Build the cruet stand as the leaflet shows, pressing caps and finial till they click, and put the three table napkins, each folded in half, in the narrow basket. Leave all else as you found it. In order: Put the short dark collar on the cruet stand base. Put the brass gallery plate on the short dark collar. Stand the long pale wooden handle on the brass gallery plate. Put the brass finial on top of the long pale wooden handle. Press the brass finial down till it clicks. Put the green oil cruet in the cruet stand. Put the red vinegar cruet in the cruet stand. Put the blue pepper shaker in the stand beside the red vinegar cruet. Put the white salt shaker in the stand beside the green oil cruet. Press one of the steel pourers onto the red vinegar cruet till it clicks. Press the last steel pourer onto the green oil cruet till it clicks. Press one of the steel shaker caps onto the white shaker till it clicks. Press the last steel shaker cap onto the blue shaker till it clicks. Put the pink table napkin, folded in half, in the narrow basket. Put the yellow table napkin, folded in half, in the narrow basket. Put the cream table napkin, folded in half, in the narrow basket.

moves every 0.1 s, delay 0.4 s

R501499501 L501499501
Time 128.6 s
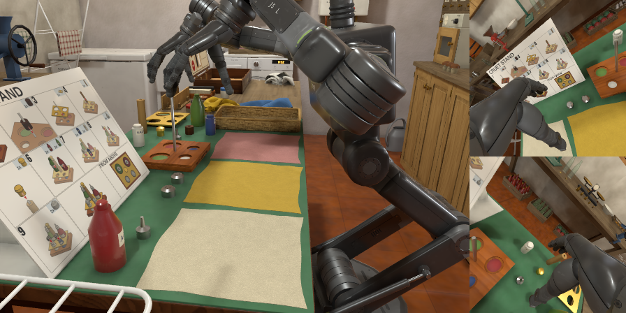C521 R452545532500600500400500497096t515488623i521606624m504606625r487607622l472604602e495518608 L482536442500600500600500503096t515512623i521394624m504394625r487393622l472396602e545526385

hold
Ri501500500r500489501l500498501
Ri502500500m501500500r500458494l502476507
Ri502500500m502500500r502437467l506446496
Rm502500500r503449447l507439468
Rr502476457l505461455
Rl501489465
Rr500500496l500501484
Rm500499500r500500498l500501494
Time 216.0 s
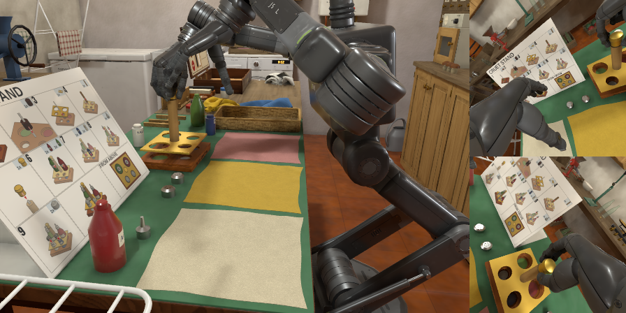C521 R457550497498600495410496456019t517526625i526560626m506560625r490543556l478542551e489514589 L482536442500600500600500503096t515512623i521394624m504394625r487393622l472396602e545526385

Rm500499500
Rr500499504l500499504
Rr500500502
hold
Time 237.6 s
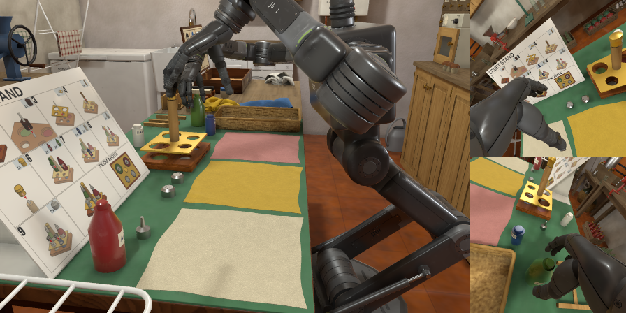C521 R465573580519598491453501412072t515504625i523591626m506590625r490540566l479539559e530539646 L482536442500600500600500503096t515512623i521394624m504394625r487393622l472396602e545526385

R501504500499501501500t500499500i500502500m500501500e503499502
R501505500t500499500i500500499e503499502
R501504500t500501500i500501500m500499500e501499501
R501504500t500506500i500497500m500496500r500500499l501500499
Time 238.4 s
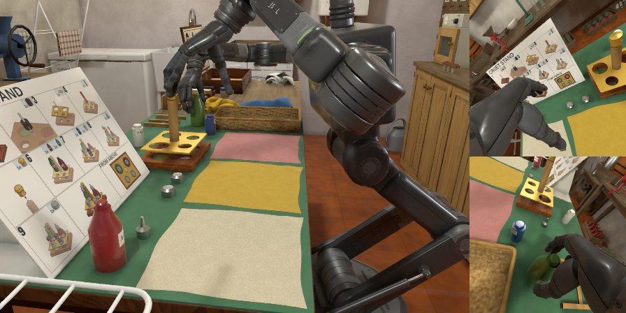C521 R465578580518598490452500412068t515506625i523590625m506588625r490540566l478539560e531540647 L482536443500600500600500503096t515512623i521394624m504394625r487393622l472396602e545526385

Rr501500500
Rt500503500i500495500m500495500
hold
Rt500503500i500495500m500495500
Rt500503500i500495500m500495500
Rt500503500i500495500m500495500
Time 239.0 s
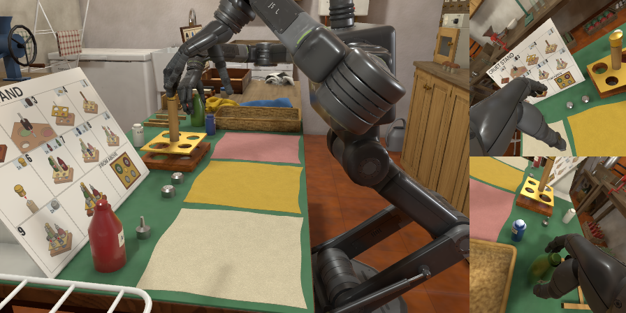C521 R465579580518598490452500412068t515505625i523588625m506588625r490540566l479539560e532540647 L482536443500600500600500503096t515512623i521394624m504394625r487393622l472396602e545526385

Rt500503500i500495500m500495500
Rt500504500i500495500m500495500
Ri500495500m500495500
Rt500504500i500495500m500495500
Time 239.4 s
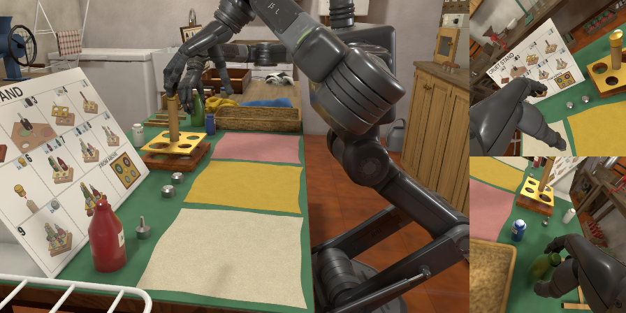C521 R465579580518598490452500412059t515508625i523582625m506582625r491540566l479539560e532540647 L482536443500600500600500503096t515512623i521394624m504394625r487393622l472396602e545526385

Rt500500499i500501500m500501500
R501499500t501510499i500496500m500496499r500500499l500500499
Rt501520497i499492498m500492497r500500497l500500497
Rt502527495i499487497m500487496
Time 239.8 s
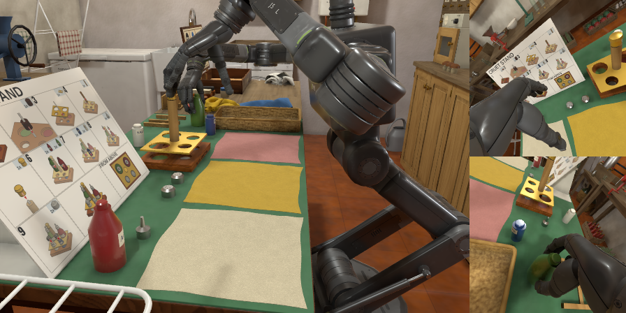C521 R465579580518598490452499412049t515512625i523577625m506577625r491540566l479539560e532540647 L482536442500600500600500503096t515512623i521394624m504394625r487393622l472396602e545526385

Rr500500497l501500497
Rt502527494i499486497m500486496r500500497l501500498
Rl501500498
Rr499500497l500500498
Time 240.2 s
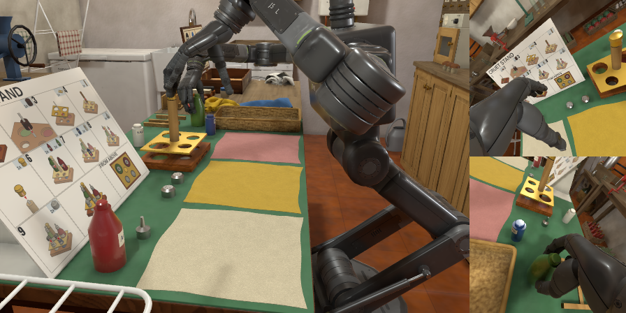C521 R465579580518598490452500412047t515514624i524575626m506575625r491540565l479539559e531540647 L482536443500600500600500503096t515512623i521394624m504394625r487393622l472396602e545526385

Rl500500498
Rr500500497l500500498
R501496500
R501491500r500501498l500501498
R501483500
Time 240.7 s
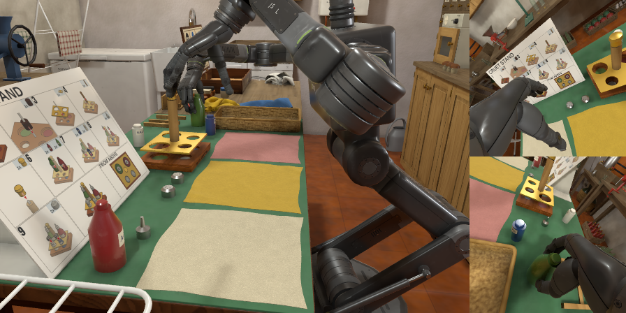C521 R465579580518598490452500412045t515515624i524575625m506575625r490540560l479539554e531540647 L482536443500600500600500503096t515512623i521394624m504394625r487393622l472396602e545526385

R501474500
R501466500r500501499l500501499
R501462500
R500460500
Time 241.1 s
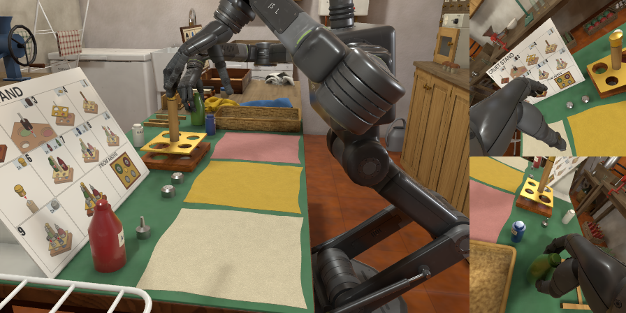C521 R465577580518598490452500412045t515515624i524575625m506575625r490540558l479540552e531540647 L482536443500600500600500503096t515512623i521394624m504394625r487393622l472396602e545526385

R500460499r499502499l500501500
R500463495
R499467489500499499500e484488491
R496472481500498500500e482488489
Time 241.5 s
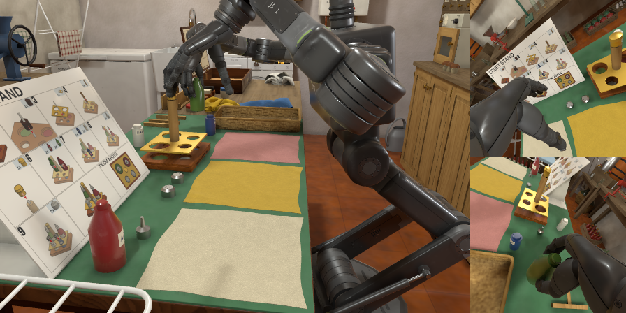C521 R465563580518598490452499412045t515515624i524575625m506575625r490541557l478541551e530537646 L482536443500600500600500503096t515512623i521394624m504394625r487393622l472396602e545526385

R494477473500497500500
R493480469500497500500
R493480467500497500500
R494480467500497500500
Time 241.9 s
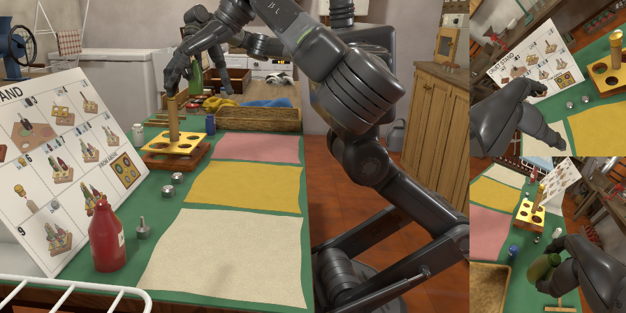C521 R464548577518598490453500412045t515515624i524575625m506575625r490543556l478542551e525532644 L482536443500600500600500503096t515512623i521394624m504394625r487393622l472396602e545526385

R494480467500496500500
R493480468500497500500
R493480468500497501500
R493481467500497501500t503526494e481485474
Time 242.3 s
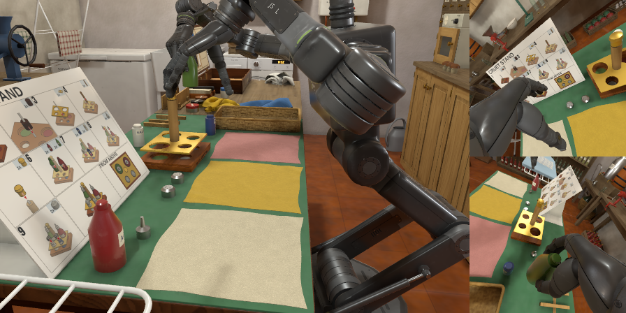C521 R461540563519598491457500410045t515515624i524575625m506575625r490543556l478542551e514528636 L482536442500600500600500503096t515512623i521394624m504394625r487393622l472396602e545526385

R493481467500497500500
R493482468500496500500
R493487467500496500500
R492491465500495500500
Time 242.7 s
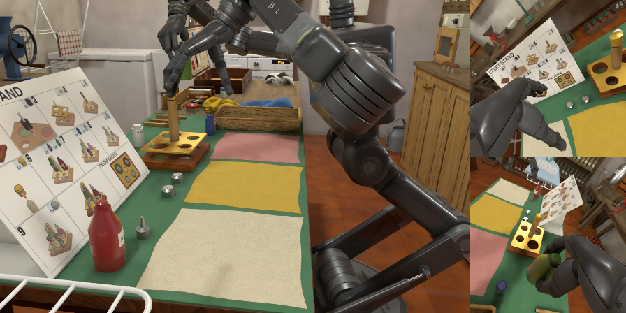C521 R458532549519598492462500408045t515515624i524575625m506575625r490543556l478542551e504524625 L482536442500600500600500503096t515512623i521394624m504394625r487393622l472396602e545526385

R491494464499494501500
R491495464499494501500
R492496465500494500500e490490464
R492496464500494500500
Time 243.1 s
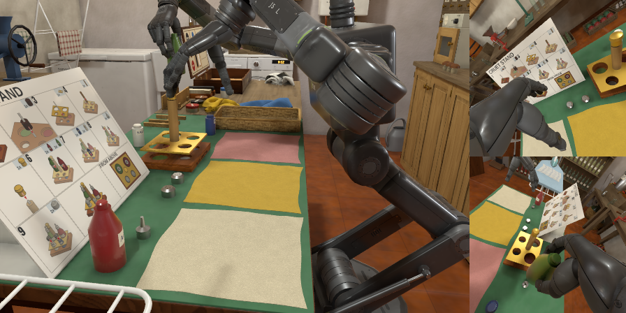C521 R454526534520598494467501405045t516515624i524575625m506574625r490543556l478542551e497518611 L482536442500600500600500503096t515512623i521394624m504394625r487393622l472396602e545526385

R492496464499494501500
R492497464499494501500
R494498465500494501500
R497499465500494501500
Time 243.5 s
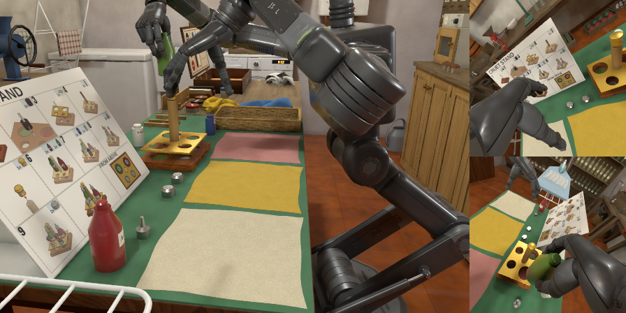C521 R450525518521598496477501403045t516515624i524575625m506574625r490543556l478542551e491514595 L482536442500600500600500503096t515512623i521394624m504394625r487393622l472396602e545526385

R500501464499494501500
R502504466499495501500e506490464
R503508471500496501500e507490470
R503515481500497501500e503498483
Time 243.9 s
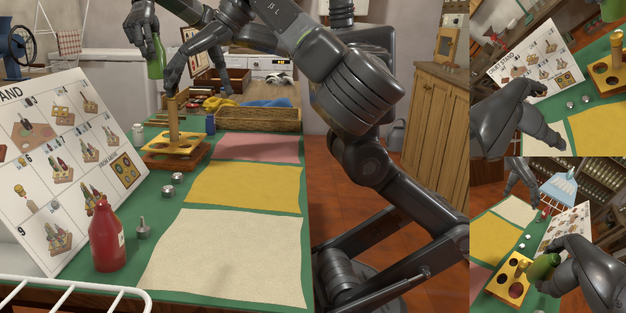C521 R447524501521598497486500401045t516515624i524575625m506574625r490543556l478542551e489511576 L482536442500600500600500503096t515512623i521394624m504394625r487393622l472396602e545526385

R503526492e498507503
R502534500499500500500e494512515
R502535504e494517518
R503536504e494519515
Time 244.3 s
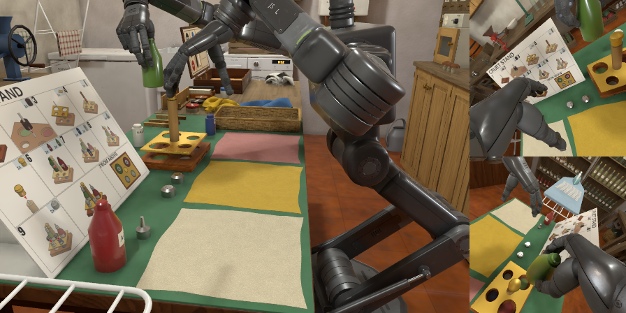C521 R447528487520598498493500400045t516515624i524575625m506574625r490543556l478542551e491507560 L482536442500600500600500503096t515512623i521394624m504394625r487393622l472396602e545526385

R503535502
R502534501
R502531501
R501525502
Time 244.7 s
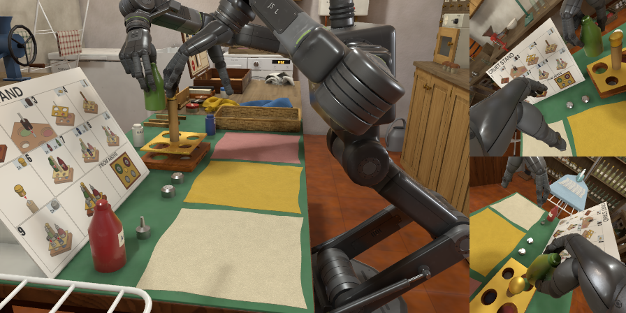C521 R448543486520598498494499400045t516515624i524575625m506574625r490543556l478542551e489512565 L482536442500600500600500503096t515512623i521394624m504394625r487393622l472396602e545526386

R501516501
R501508501
hold
hold
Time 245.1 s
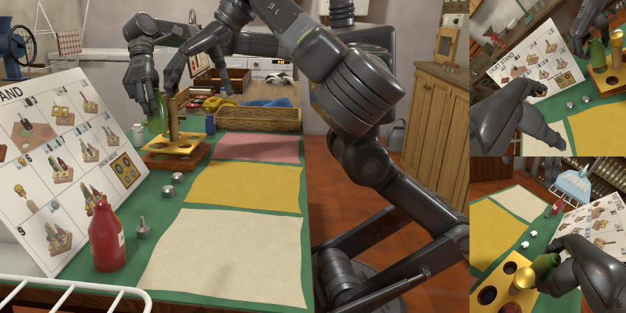C521 R448558486521598498494499400045t516515624i524575625m506574625r490543556l478542551e487521569 L482536442500600500600500503096t515512623i521394624m504394625r487393622l472396602e545526385

hold
hold
hold
R501498502
hold
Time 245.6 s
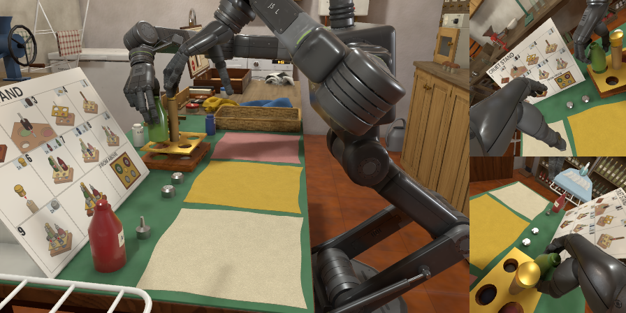C521 R448562486520598498494499400045t516515624i524575625m506574625r490543556l478542551e487524570 L482536442500600500600500503096t515512623i521394624m504394625r487393622l472396602e545526385

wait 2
R502499501
R502501501501500500500
R501503502501500501500
R501504501501500501500
R501504501
R502503501
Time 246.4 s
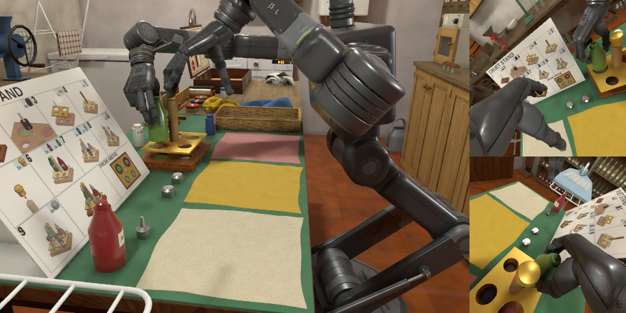C521 R448562487520598498494499400045t516515624i524575625m506574625r490543556l478542551e487524570 L482536442500600500600500503096t515512623i521394624m504394625r487393622l472396602e545526385

R501503501
R501503501
R501503501
R501503501
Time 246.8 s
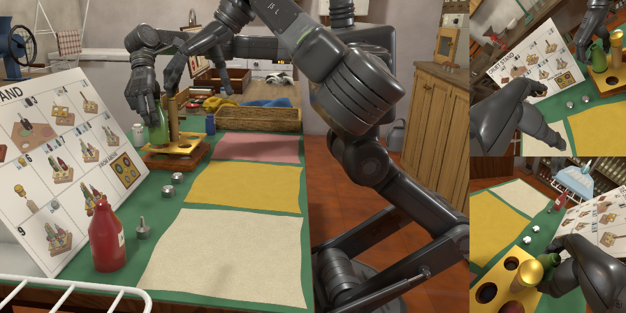C521 R448564487520598499494500400045t516515624i524575625m506574625r490543556l478542551e487525570 L482536442500600500600500503096t515512623i521394624m504394625r487393622l472396602e545526385

R501503501
R501502501
R501502502
R501503502e500499499
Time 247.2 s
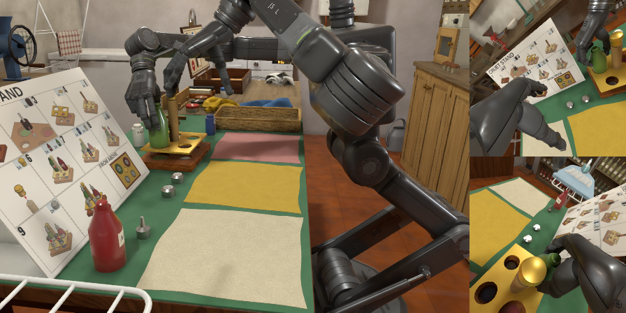C521 R448566487520598499494501400045t516515624i524575625m506574625r490543556l478542551e487526571 L482536442500600500600500503096t515512623i521394624m504394625r487393622l472396602e545526385

R501503501
R501502501
R502503501
R502503501
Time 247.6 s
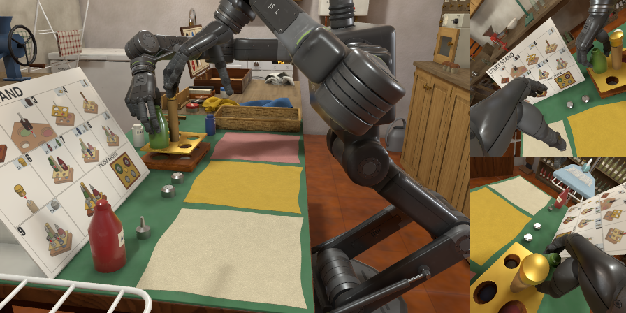C521 R448568487520598499494501400045t516515624i524575625m506574625r490543556l478542551e487527571 L482536442500600500600500503096t515512623i521394624m504394625r487393622l472396602e545526385

R501503501
R501503501
R501503501
R501503501
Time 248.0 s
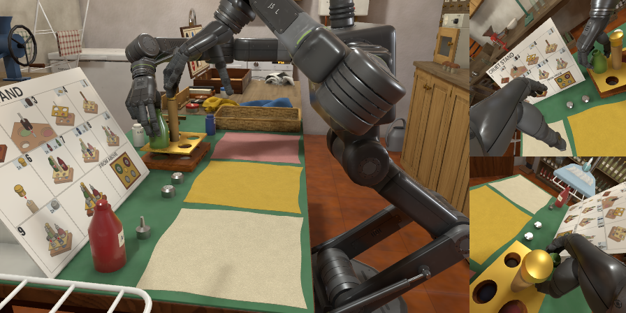C521 R448570487520598499494501400045t516515624i524575625m506574625r490543556l478542551e487528571 L482536442500600500600500503096t515512623i521394624m504394625r487393622l472396602e545526385

R501502501
R501502501
R501503501
R501503501
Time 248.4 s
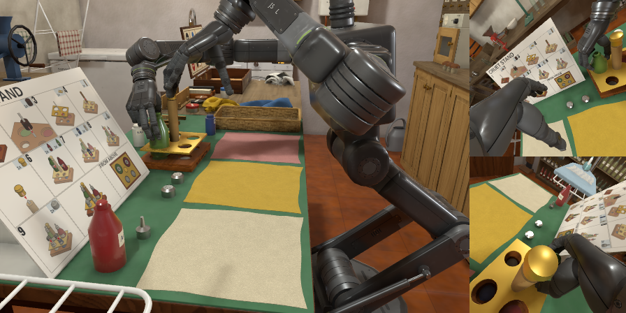C521 R448573487520598499494501400045t516515624i524575625m506574625r490543556l478542551e487529571 L482536442500600500600500503096t515512623i521394624m504394625r487393622l472396602e545526385

R502502501
hold
hold
R501500501t501520497i498489498m500491498
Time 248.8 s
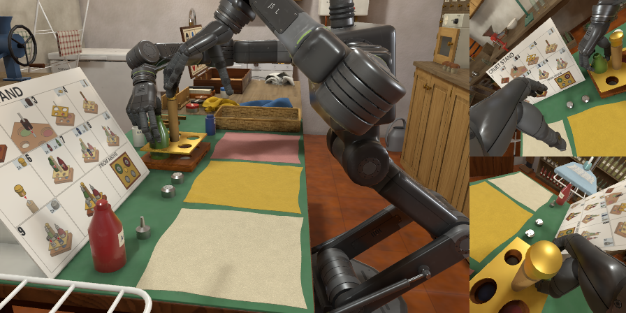C521 R448575487520598499494501400045t516515624i524575625m506574625r490543556l478542551e487530571 L482536442500600500600500503096t515512623i521394624m504394625r487393622l472396602e545526385

Rt500507500i499496500m500497500
Rt500499500i500501500m500501500
Rt500499500i500501500m500501500
Rt500499500i500502500m500502500
Rt500498500i500502500m500502500
Rt500496500i500506500m500507500r500499501l500499501
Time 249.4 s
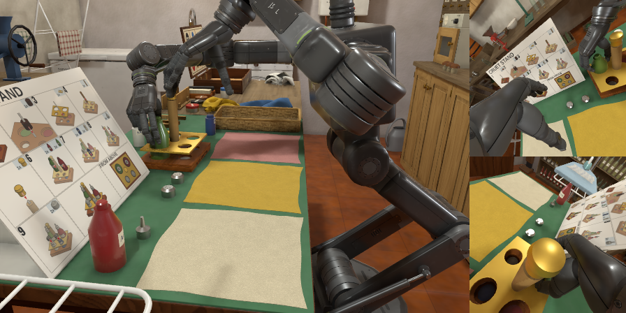C521 R448575487520598499494500400047t515513624i524575625m506575625r490543556l478542551e487531571 L482536442500600500600500503096t515512623i521394624m504394625r487393622l472396602e545526385

Rt500494500i500508500m500509500r500497503l500500503
Rt500497500i500507500r500498506l500499504
Rr500499504l501498506
Rr500500503l501498503
Rr500500502l500500502
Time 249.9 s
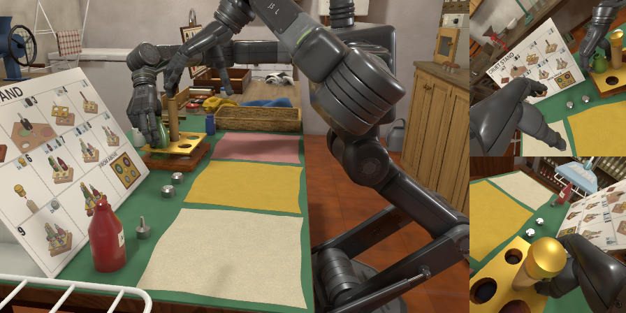C521 R448576487520598499494501400053t515510624i524579625m506579625r490542556l478542551e487531571 L482536442500600500600500503096t515512623i521394624m504394625r487393622l472396602e545526385

Rr500500502l500500502
Rr500500502
Rr500500502
R501498501r500500502
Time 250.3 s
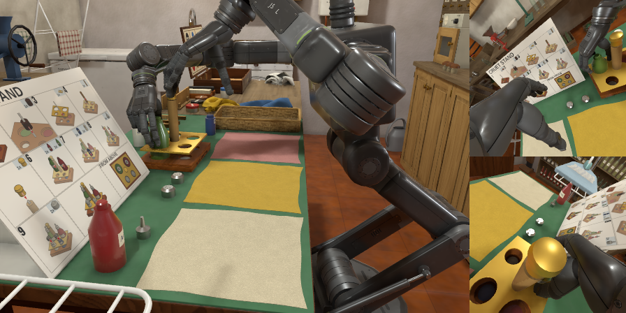C521 R448576487520598499494501400063t515507624i524585625m506586625r490540562l478540557e487531571 L482536442500600500600500503096t515512623i521394624m504394625r487393622l472396602e545526385

R501493501r500500502l501499501
R501487501
R501477501
R501468500
R500460500e501477493
R499457501e502475492
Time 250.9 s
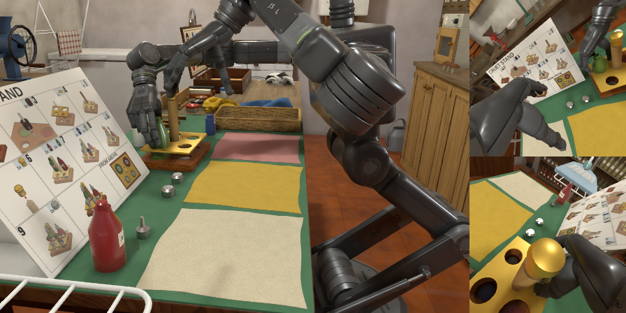C521 R448575487520598499494501400063t515507624i524585625m506586625r490540565l478540559e487530571 L482536442500600500600500503096t515512623i521394624m504394625r487393622l472396602e545526385

R499456501e503476489
R499457501e505478488
R499457503500500501500
R500462506t500501500i500499500
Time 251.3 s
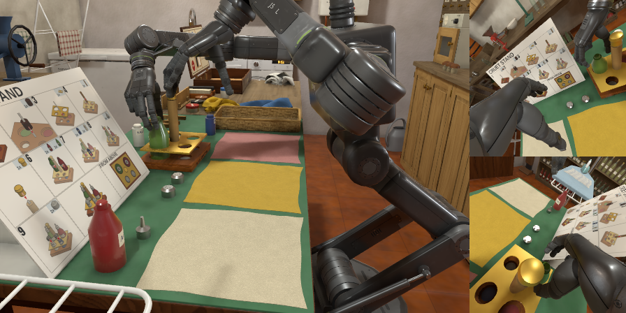C521 R448562487520598499494500400063t515507624i524585625m506586625r490540566l479539560e487524570 L482536442500600500600500503096t515512623i521394624m504394625r487393622l472396602e545526385

R502470516500501503500m500499500
R505480527500502505500t500503500i500498500m500498500
R507489537501503506500t500506500i499497500m500497500l500500499e502493545
R508494542501503506500t500502500i500498500m500498500l500500499e506494550
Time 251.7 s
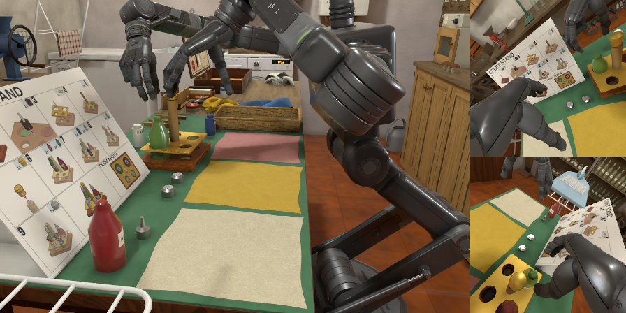C521 R447544487519598499494500400063t515507624i524585625m506586625r490540566l479539560e489513566 L482536442500600500600500503096t515512623i521394624m504394625r487393622l472396602e545526385

R508496544500503506500t500504500i500497500m500498500e508497550
R509497542500502507500t500509499i500494500m500495499r500500497l500501498e510499546
R511500540501502508500t500502500i500499500m500499500r500501500l500500501
R514504538502503508500t499498500r500500501
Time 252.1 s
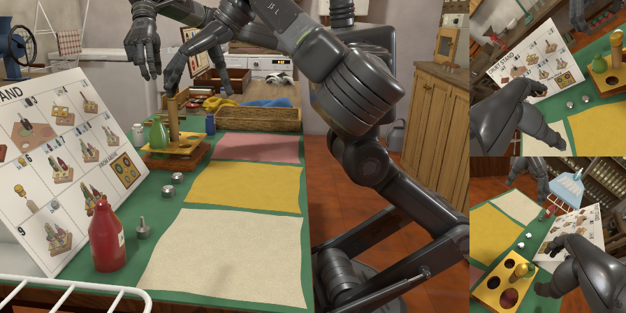C521 R448535497512599499491501400059t515510624i524583625m506584625r490540566l479539560e489509578 L482536442500600500600500503096t515512623i521394624m504394625r487393622l472396602e545526386

R518510535502502509500
R523516532502501511500t500498500m500499500
R525521530502501511500m500499500e524507542
R526522528502501511500e526506539
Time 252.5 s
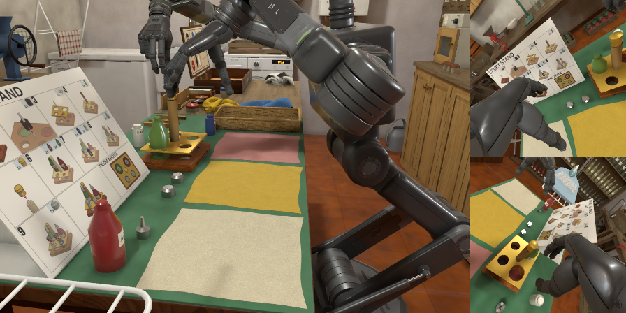C521 R450534513503600500488500401048t516516624i524579625m506580625r490540564l478539558e494508600 L482536442500600500600500503096t515512623i521394624m504394625r487393622l472396602e545526385

R527522528502501512500
R527523528502501511500
R526522528502501511500
R526522527502501511500
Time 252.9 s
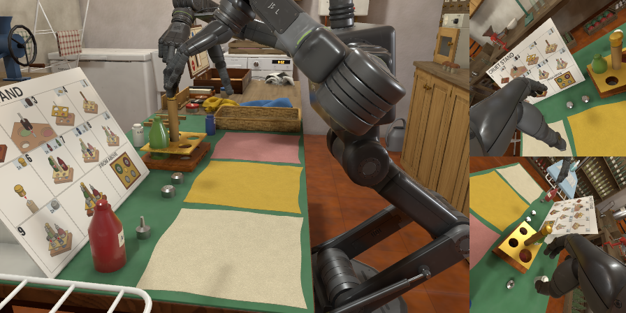C521 R459541530485599503484500401053t515513624i524581625m506581625r490540566l478539560e503510619 L482536442500600500600500503096t515512623i521394624m504394625r487393622l472396602e545526385

R525521526502501511500
R521517522502501509500
R515513516502501506500
R510508510501501504500
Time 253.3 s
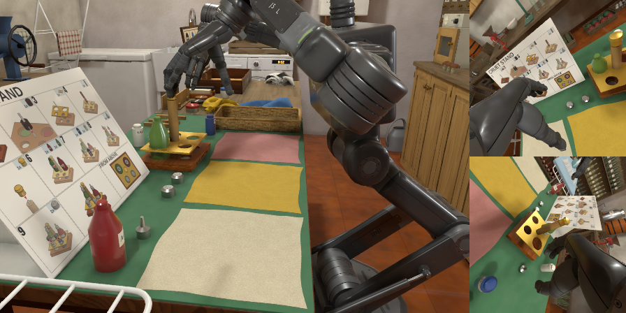C521 R469551542468595506482500402053t515513624i524581625m506581625r490540566l478539560e515515635 L482536442500600500600500503096t515512623i521394624m504394625r487393622l472396602e545526385

R505503505
hold
hold
hold
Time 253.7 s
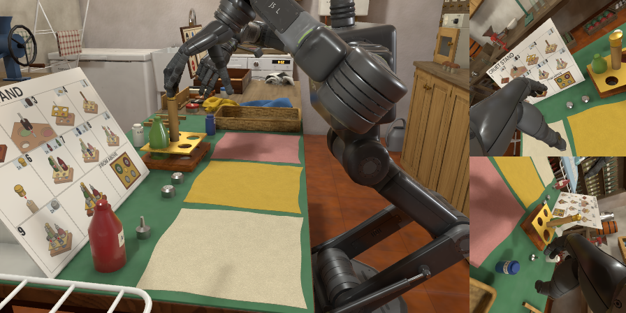C521 R477559552455589509481500402053t515513624i524581625m506581625r490540566l478539560e527520644 L482536443500600500600500503096t515512623i521394624m504394625r487393622l472396602e545526385

hold
R500500500
hold
hold
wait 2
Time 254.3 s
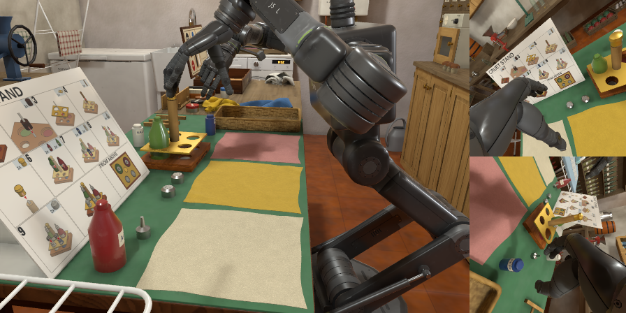C521 R478560553454588509480500402053t515513624i524581625m506581625r490540566l478539560e529521646 L482536442500600500600500503096t515512623i521394624m504394625r487393622l472396602e545526385

Li501500500r500508501l500501501
Li502500500m501500500r500538496l502520507
Li502500500m502500500r502563471l505552498
Lr502554450l507562471
Lr502526452l505541452
Lr501505473
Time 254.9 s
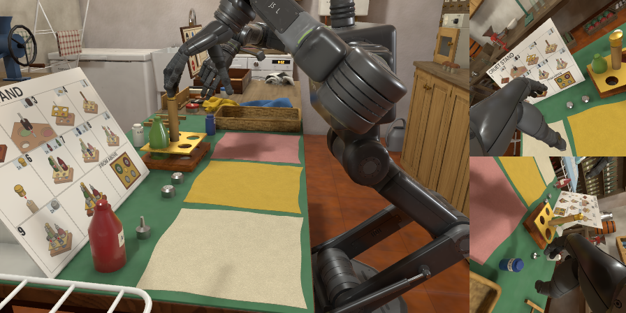C521 R478560553454588509480500402053t515513624i524581625m506581625r490540566l478539560e529521645 L482536442500600500600500503096t515512623i522395624m504394625r488399622l472397603e545526385

Ll500500485
Ll501500498
L500499498r500500498l501500498
L497500493501501500500l500499497
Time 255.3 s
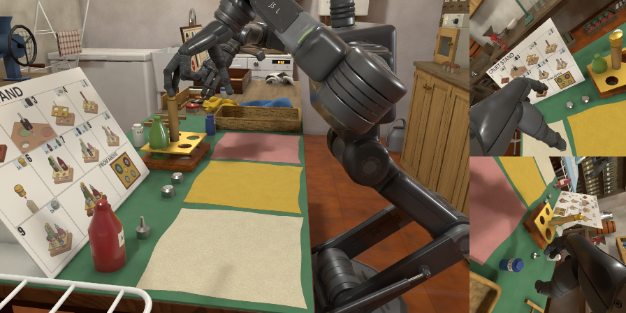C521 R478560553454588509480500402053t515513624i524581625m506581625r490540566l478539560e529521645 L482536442500600500600500503096t515512623i523394624m506394625r489460572l479462570e545526385

L493502485502503500500t500498501i501501501m500501500r500499499l500500498
L489504477503505500500l500500499
L486505470503506500500t500499500i500503501
L483506465504507499500t500499500m500502500
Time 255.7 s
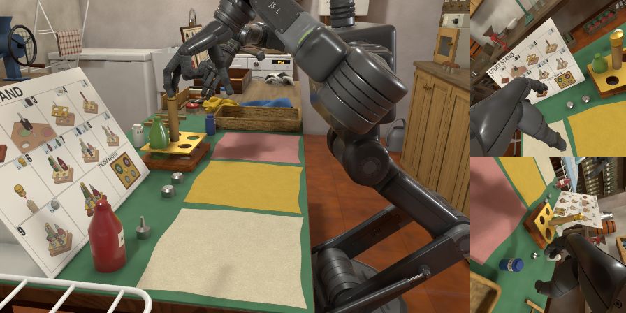C521 R478560553454588509480500402053t515513624i524581625m506581625r490540566l478539560e529521645 L482536442500600500600500503096t515512623i523394624m506394625r490460567l479461561e545526385

L482506464505507499500t500497501i500499500m500501500
L482506464504507500500t500492502i500501500m500503500r500500499l500500499
L482506464504507500500t500497501i500499500r500501500
L481506463504507500500t500495501i500501500r500500499
